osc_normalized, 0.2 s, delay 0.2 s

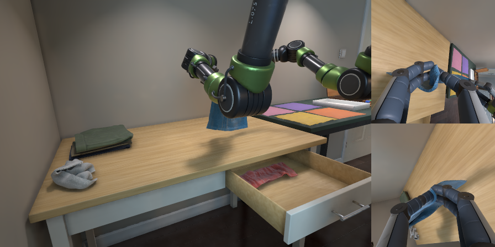R 690 -195 1114, 61 31 -73, -43 -64 -64, 0, tips 0 -6 142, 12 7 144, -12 8 144. L 690 34 1113, 62 -47 -63, 9 -75 65, 0, tips 0 6 141, 12 -6 144, -12 -6 144. Base. Camera -201 533 1184, 90 -36 -26, -38 -92 -5

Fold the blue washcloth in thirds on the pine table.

[0.000, 0.000, 0.000, 0.000, 0.000, 0.000, 1.00, 0.000, 0.000, 0.000, 0.000, 0.000, 0.000, 0.000, 0.000, 0.000, 0.000, 0.000, 0.000, 0.000, 0.000, 0.000, 1.00, 0.000, 0.000, 0.000, 0.000, 0.000, 0.000, 0.000, 0.000, 0.000, 0.000, 0.000, 0.000]
